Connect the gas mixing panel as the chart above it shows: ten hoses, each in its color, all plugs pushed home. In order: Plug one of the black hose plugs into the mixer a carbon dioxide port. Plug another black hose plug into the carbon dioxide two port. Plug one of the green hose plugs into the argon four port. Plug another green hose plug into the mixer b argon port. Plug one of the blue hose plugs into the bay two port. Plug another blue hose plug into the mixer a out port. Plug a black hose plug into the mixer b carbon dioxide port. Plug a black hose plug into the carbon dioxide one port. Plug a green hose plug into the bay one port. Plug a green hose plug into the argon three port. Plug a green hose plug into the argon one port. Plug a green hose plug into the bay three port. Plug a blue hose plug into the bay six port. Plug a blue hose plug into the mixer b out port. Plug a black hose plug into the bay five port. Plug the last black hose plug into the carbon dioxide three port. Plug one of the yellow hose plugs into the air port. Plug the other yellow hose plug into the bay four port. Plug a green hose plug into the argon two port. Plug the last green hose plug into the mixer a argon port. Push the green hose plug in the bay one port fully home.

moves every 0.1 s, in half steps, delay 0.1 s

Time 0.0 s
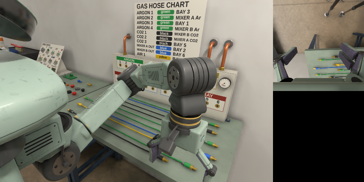C524 R526585325500600500422500562120e496554405

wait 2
R496502496498498502500
R491502491494492504500
R487504485488486507500e491500509
R483504479485482509500e487498511
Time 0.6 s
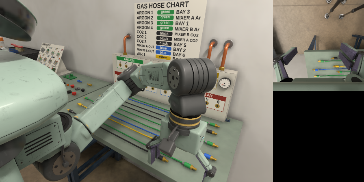C524 R525585324498600497420500560120e496555405

R476504472481476511500e485500513
R470500464477470516500e485504515
R465496458473464522500e479504519
R461492452468458528500e475504522
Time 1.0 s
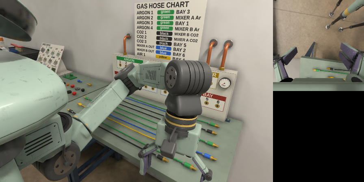C524 R520586318491598482410500544120e493555407

R461484448466452534500e474504524
R458474445465446540500e470506526
R460464441463440549500e468508526
R464452438462434557500e462508529
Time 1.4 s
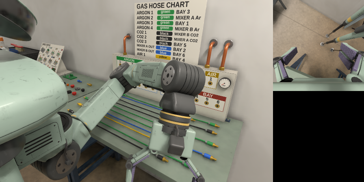C524 R511582307479587456402482512120e488555412

R474440440462430565500e460508529
R482428443461428575500e458508529
R499416450459426583500
R515408459458424593500
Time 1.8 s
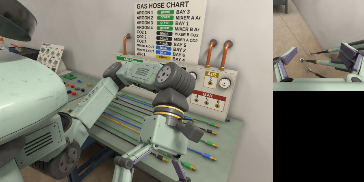C524 R506569295474560424424439477120e480555417

R534404474457424601500
R553406490455426607500
R575408507451426613500
R596418528448428618500
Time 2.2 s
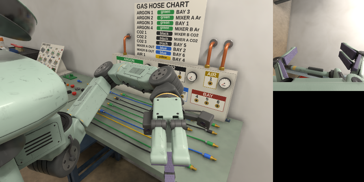C524 R514550290493521402498402479120e469556422

R614432553442428622500
R623452576438428616500
R623474596437430604500
R616496611440430590500
